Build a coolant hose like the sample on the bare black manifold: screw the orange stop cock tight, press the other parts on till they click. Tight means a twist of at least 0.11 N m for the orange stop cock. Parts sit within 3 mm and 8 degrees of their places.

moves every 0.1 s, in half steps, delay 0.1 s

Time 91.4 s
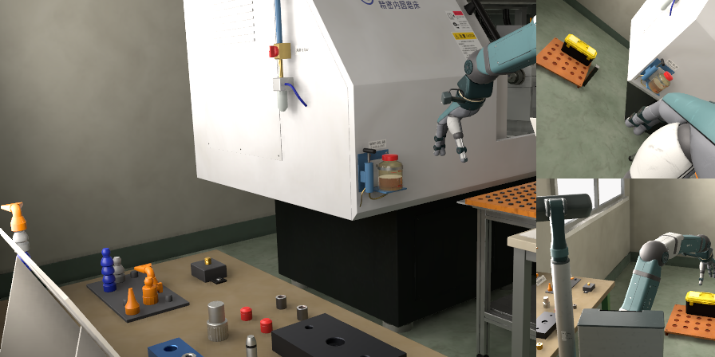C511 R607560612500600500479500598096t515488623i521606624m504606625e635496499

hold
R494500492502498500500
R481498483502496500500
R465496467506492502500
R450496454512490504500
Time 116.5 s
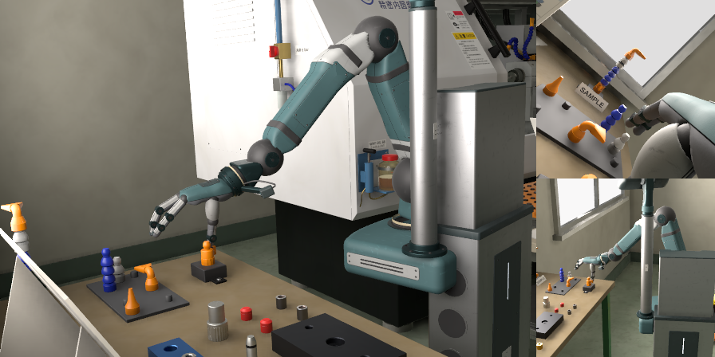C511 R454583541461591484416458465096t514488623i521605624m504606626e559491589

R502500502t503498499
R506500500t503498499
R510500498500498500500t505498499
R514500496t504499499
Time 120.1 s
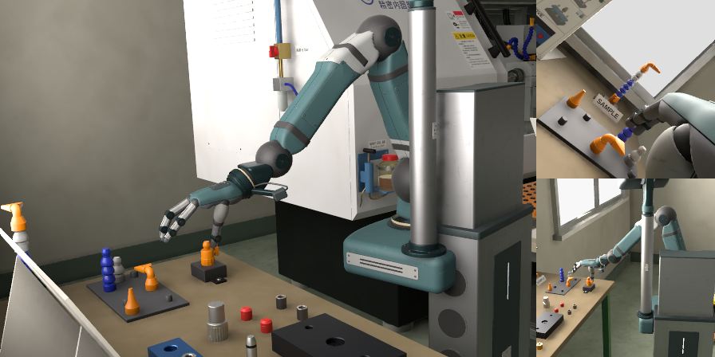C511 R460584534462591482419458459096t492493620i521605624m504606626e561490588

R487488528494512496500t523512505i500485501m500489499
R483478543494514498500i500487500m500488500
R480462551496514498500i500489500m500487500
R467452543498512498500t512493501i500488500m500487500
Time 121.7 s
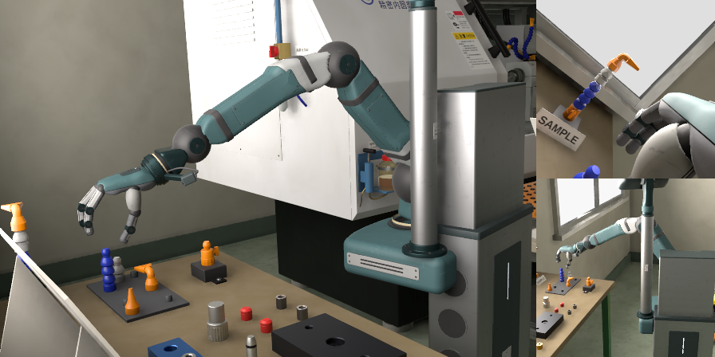C511 R419574526464592483415460467047t515510624i521572625m504573625e536503580

R500498500500500500500t500502500i500499500m500499500
Rt500504500i500496500m500498500
Rt500501500i501500500m500501500
Rt500506500i500499500m500499500
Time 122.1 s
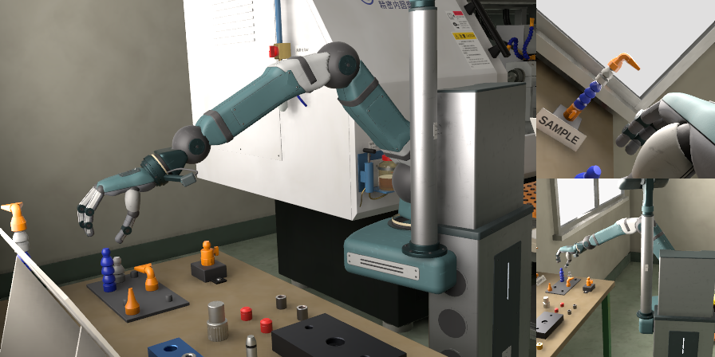C511 R419574526464592483415460467039t515517624i521570625m504572625e536503580

Rt500503500i500503500m500501500
R500500502t500503500i500500499m500499500
Ri500502500m500501500
Ri500501500
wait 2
R504512494502498502500
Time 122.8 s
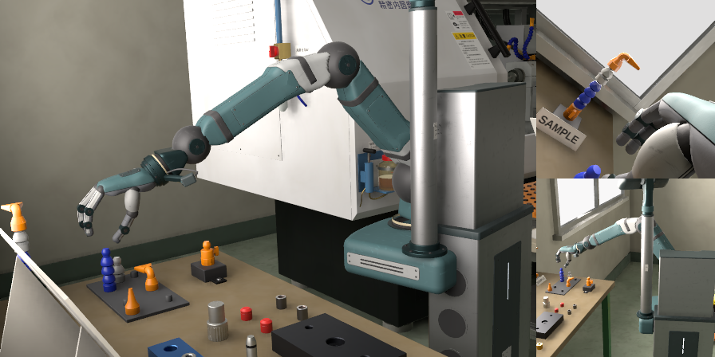C511 R419574526464592483415460467036t515521624i521572625m504572625e536503580

R506528488502496504500
R506544486502496502500
R504550490
R504546496
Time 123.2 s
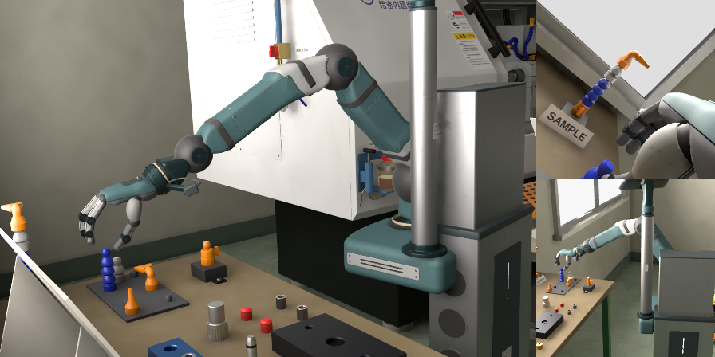C511 R420580524463591484416459464037t515521624i521572625m504573625e534506578

R502534498
R500518500
R500506500
hold
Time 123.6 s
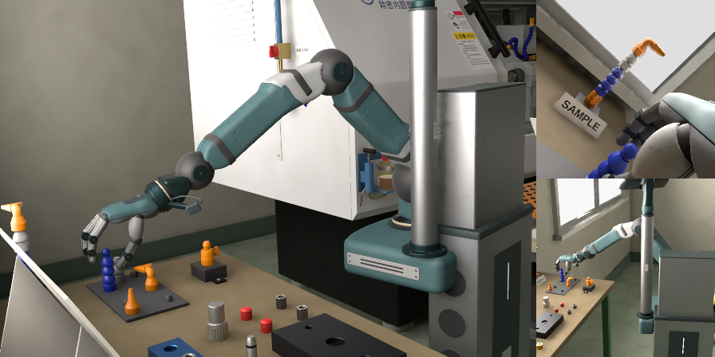C511 R420586524463591484416460464037t515521624i521572625m504573625e533507577

hold
Rt500505500i500496500m500495500
hold
Rt500505500i500496500m500495500
Rt500505500i500496500m500495500
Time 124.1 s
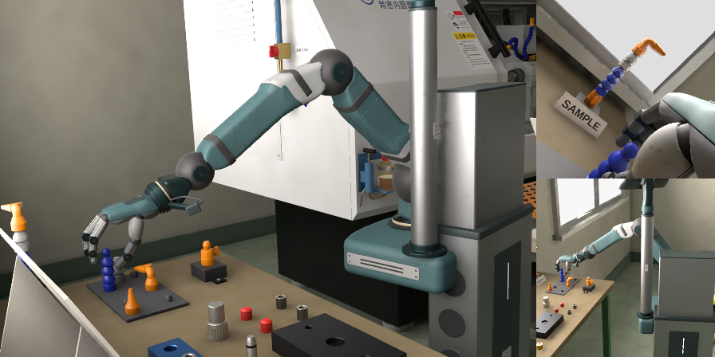C511 R420586524463591484416459464029t516525624i521569625m504568625e533507577

Ri500496500m500495500
Rt500504500i500496500m500495500
Rt499504500i500495500m500495500
Rt499505500m500495500
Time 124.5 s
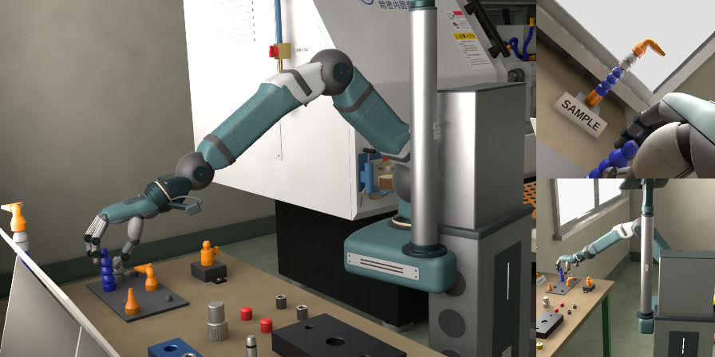C511 R420586524463591484416459464019t516529625i521564625m504563625e533507577

Rt500505498m500499499
Rt502516495i500491497m500496498
Rt503526490i499484494m500492496
Rt503528488i499482492m500490495
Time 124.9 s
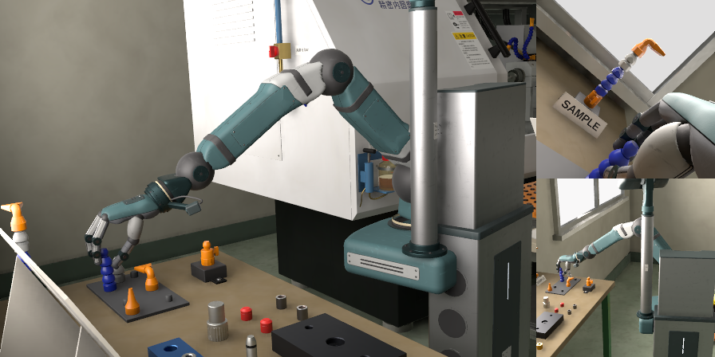C511 R420586524463591484416459464016t516531624i521562625m504562625e533507577

R502490500t502522493i499486495m500491497
R502474502t502519493i499487495m501493497
R512456506
R532442513
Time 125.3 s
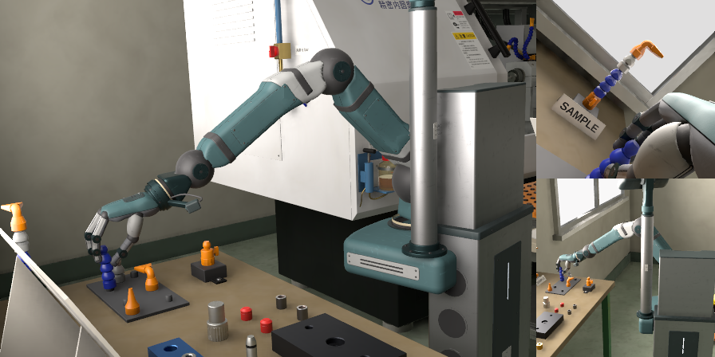C511 R420584524463591483416459464014t516532624i521562625m504561625e534506577

R557436520500498500500
R577438528
R589448533t501522492i499485495m500492497
R595456535t502525491i499483494m500491497
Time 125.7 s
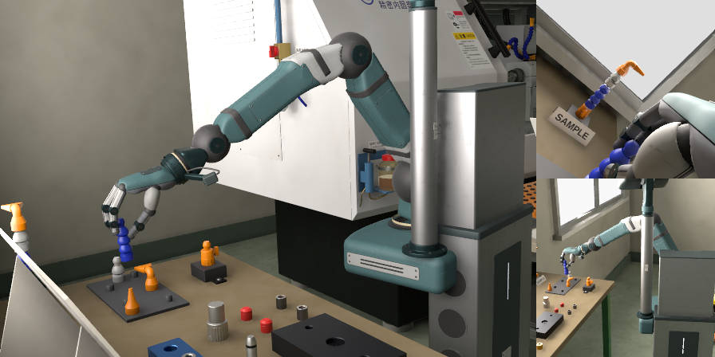C511 R433570529462591483416459464014t516532624i521562625m504561625e550495585

R599466537502498500500t502528489i499481493m501490496
R603474537
R597488535500498498500
R585504531
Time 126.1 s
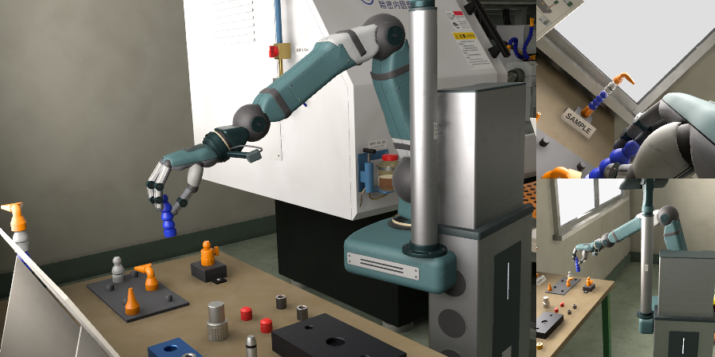C511 R454563536462591483417458462014t516532624i520562625m504561625e570488593

R563518524
R536524513
R514522504t502525491i500483494m500491496
Rt501519493i500487495m500493497
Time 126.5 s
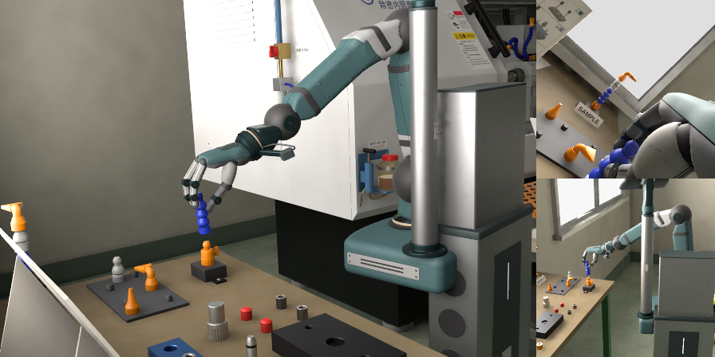C511 R465567540462591482417459462014t516532624i521562625m504561625e576487596

R502504500
hold
hold
R504502502498498510500t501521493i499486495m500492497
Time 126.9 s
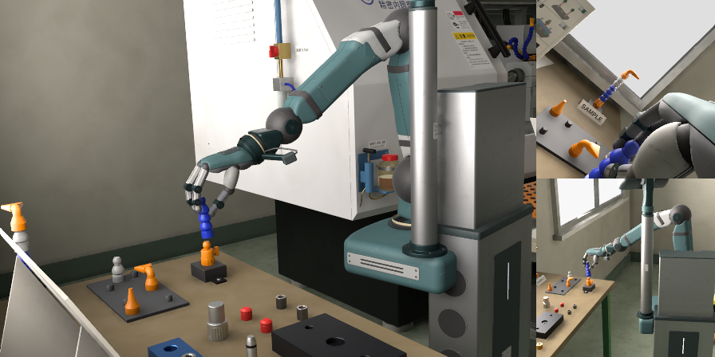C511 R465568540463591483417459462014t516532624i522562625m504561625e576487596

R508504502497496518500t501522492i499485495m500491496
R508512502498498514500
R504520500
R500522500500500502500
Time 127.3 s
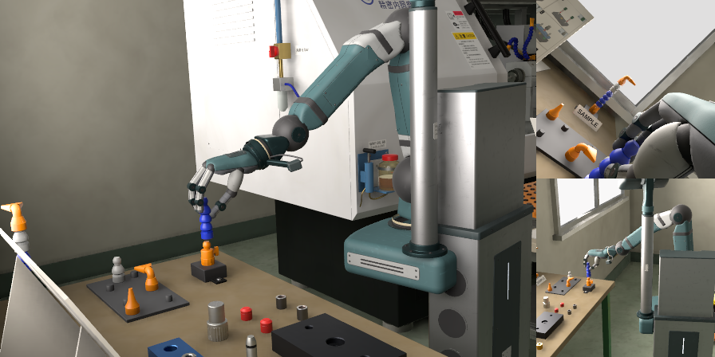C511 R466569541455587481422451461014t516532624i522562625m503561625e576487596

R500518500
R500518500
R500520500
R502522500
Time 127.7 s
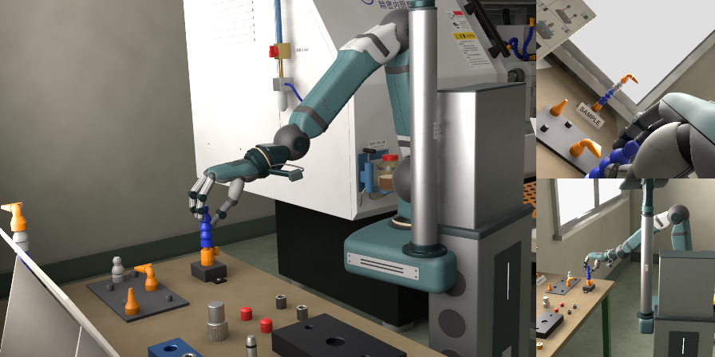C511 R466573540454587480422450461014t516532624i522562625m503561625e573487595

R502528502t502524491i498483493m501490496
R500532500t502526490i498480492m501488495
R498532500t504529487i499478491
R498532500
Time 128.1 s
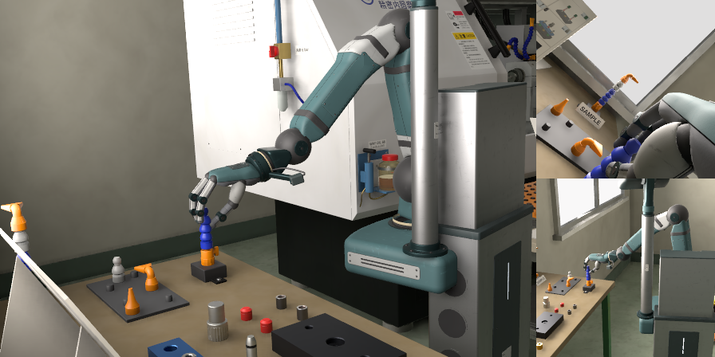C511 R467574541453586480423449462014t515535623i521565626m503564626e573487594

R498528500t504528487
R498520498
R496508496
R498500498
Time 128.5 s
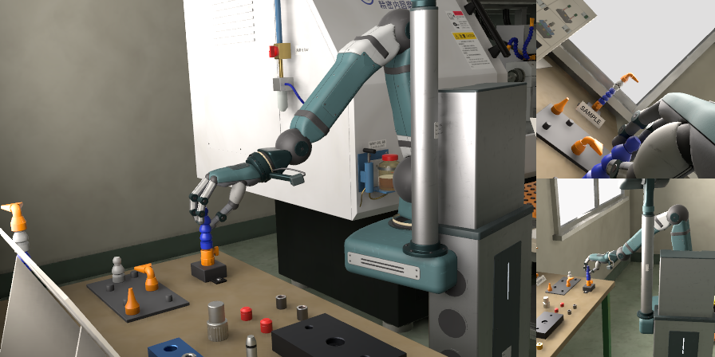C511 R467574541454587480422450462013t516536623i524565626m503563626e573487594

R498492498
R500492498
Rt502523490i496483494m502491496
hold
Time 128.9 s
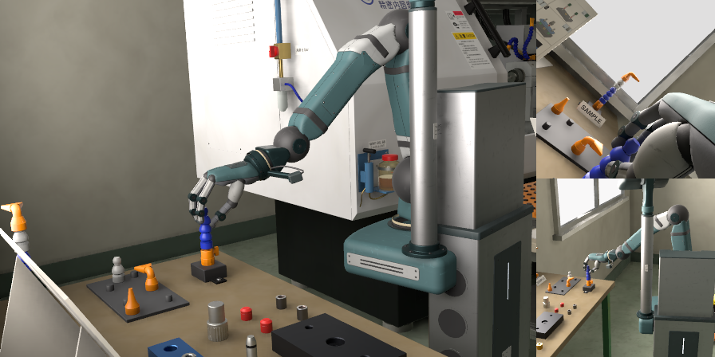C511 R466574541455587481422451461012t516534623i524563625m503561625e574487595

Rt502527488i497482493m501491496
Rt502523491i499485495m501492497
Rt501508498i500495499m500497499
Rt500499500i500501500m500501500
Rt500497500i500503500m500503500
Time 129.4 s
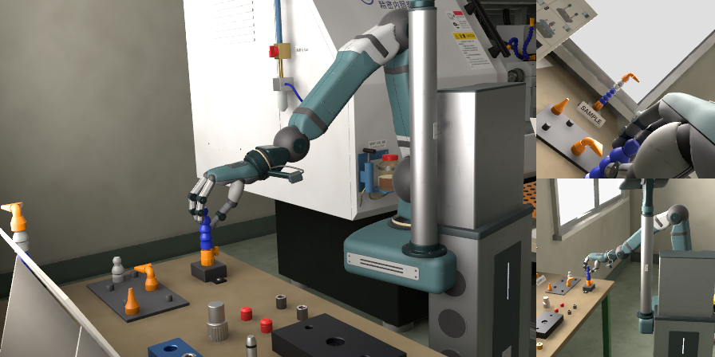C511 R466573540455587481422451461016t516532624i523564626m503562626e574487595

Rt500496500i500505500m500505500
R502498500t500490500i499510500m500510500
R500496500t500490500i499506500m500507500
R500484500t500494500
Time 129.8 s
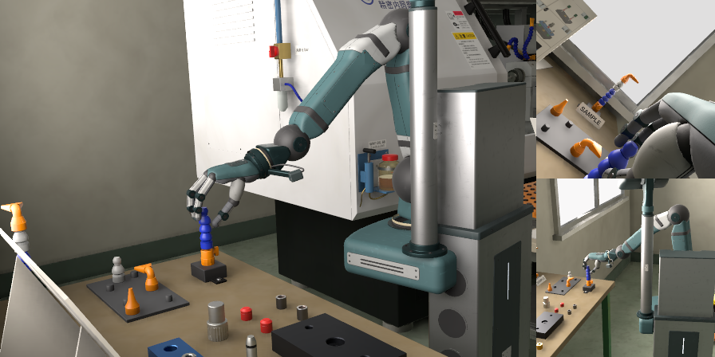C511 R466573540455587481422451461034t516523624i522572626m503571626e574487595

R500470502
R498446500500500498500
R494428498
R482412497502502496500
